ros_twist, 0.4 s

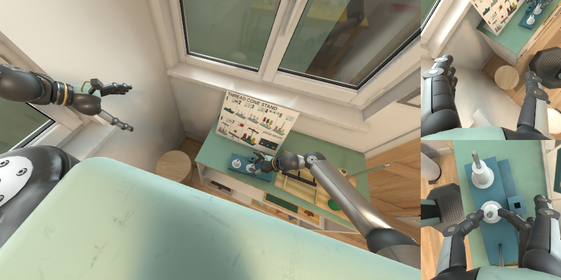R 457 -117 76, 9 49 -87, 98 -18 0, 22, tips 0 -20 145, 23 82 144, 0 19 146, -23 78 145. L 354 422 463, 56 -36 -75, -80 -49 -36, 126, tips 0 76 145, 23 -74 147, 0 -74 147, -23 -74 147. Base. Camera 116 23 838, 48 16 -86, 32 -95 0

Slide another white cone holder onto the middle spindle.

right_twist: {linear: {x: 0.001, y: -0.004, z: 0.012}, angular: {x: 0.00, y: 0.00, z: 0.00}}
right_gripper: {position: 0.024}
right_thumb: {thumb_x: 0.000, thumb_y: -0.025, thumb_z: 0.007}
right_index: {index_x: 0.000, index_y: 0.000, index_z: 0.000}
right_middle: {middle_x: 0.000, middle_y: 0.037, middle_z: 0.011}
right_ring: {ring_x: 0.000, ring_y: 0.000, ring_z: 0.000}
left_twist: {linear: {x: 0.000, y: 0.000, z: 0.000}, angular: {x: 0.00, y: 0.00, z: 0.00}}
left_gripper: {position: 0.126}
left_thumb: {thumb_x: 0.000, thumb_y: 0.000, thumb_z: 0.000}
left_index: {index_x: 0.000, index_y: 0.000, index_z: 0.000}
left_middle: {middle_x: 0.000, middle_y: 0.000, middle_z: 0.000}
left_ring: {ring_x: 0.000, ring_y: 0.000, ring_z: 0.000}
cmd_vel: {linear: {x: 0.000, y: 0.000}, angular: {z: 0.000}}
